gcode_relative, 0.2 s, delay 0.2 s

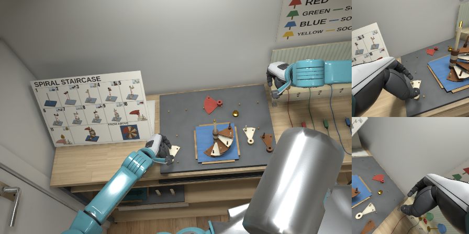R 498 -135 1066, 0 6 -100, 100 2 0, 16, tips 15 25 124, 16 69 125, 6 44 74. L 465 245 906, -3 -40 -92, -100 7 0, 17, tips 15 -24 124, 15 -69 126, 6 -43 74. Base. Camera -28 191 1953, 51 0 -86, -24 -96 -14

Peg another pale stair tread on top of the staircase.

T1 G91 G1 X0.4 Y-1.6 Z0.5 A0.0 B0.0 C0.0 S15.8
T2 G91 G1 X0.3 Y1.3 Z-1.9 A0.2 B-0.2 C0.2 S17.0
